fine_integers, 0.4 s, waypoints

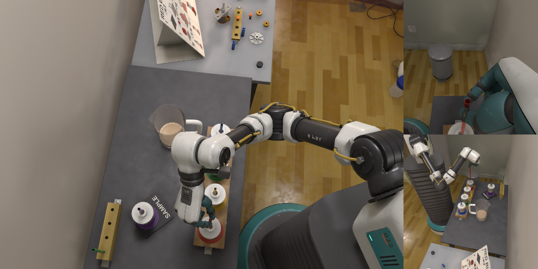R 383 -196 296, -35 36 -87, 72 70 0, 0, tips 15 35 124, 16 54 126, 7 44 64, -10 43 57, -22 42 51. Base. Camera 442 -77 1275, -11 -34 -93, -95 30 0
38338,-19585,29584,-10286,-24392,-2780,0,1488,3513,12436,1620,5411,12585,669,4437,6366,-979,4273,5690,-2197,4159,5135,0,0,0

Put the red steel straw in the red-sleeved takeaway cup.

38813,-18925,29338,-10282,-24395,-2776,0,1605,4113,12277,1704,4759,12361,669,4400,6553,-983,4199,5830,-2080,4062,5265,12,15,1
